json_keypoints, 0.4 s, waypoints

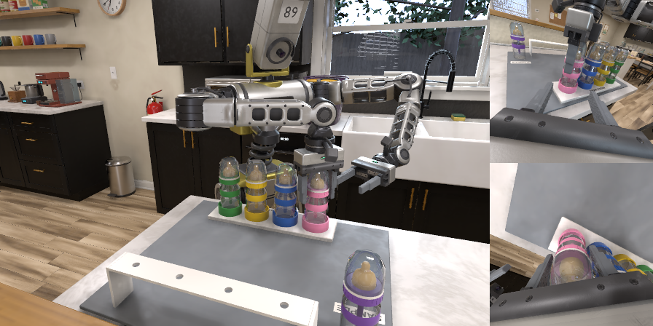R 453 -100 108, 1 1 -100, -14 -99 -1, 67. L 432 30 105, 14 -97 -17, -99 -14 0, 68. Base. Camera 1025 -578 450, -85 41 -33, 45 90 -2
{"right": {"points": [451.6, -101.2, 228.1, 458.9, -56.9, 108.7, 446.3, -142.9, 107.6]}, "left": {"points": [415.7, 147.5, 125.7, 389.0, 24.3, 104.7, 475.8, 36.7, 105.0]}, "base": [0.0, 0.0, 0.000]}

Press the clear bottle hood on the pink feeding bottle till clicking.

{"right": {"points": [452.4, -101.7, 226.8, 458.1, -58.2, 106.9, 445.7, -144.2, 106.6]}, "left": {"points": [416.5, 152.7, 133.0, 389.8, 29.5, 112.0, 476.6, 41.8, 112.1]}, "base": [0.0, -0.1, 0.000]}
